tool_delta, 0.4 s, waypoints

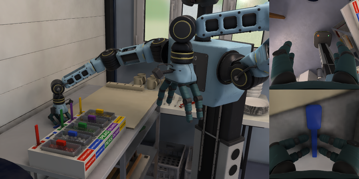R -385 626 1248, 0 100 0, 84 0 -54, 21, tips 19 -19 109, 19 19 109, -19 19 109, -19 -19 109. L 127 280 680, 0 100 0, -51 0 86, 112, tips 19 66 131, 19 -66 131, -19 -66 131, -19 66 131. Base. Camera 619, 0 32 95, 100 -1 0

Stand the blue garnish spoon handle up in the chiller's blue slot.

R500500502500500499490t500505500i500495500m500495500r500505500 L500501500500500500500 B499500500
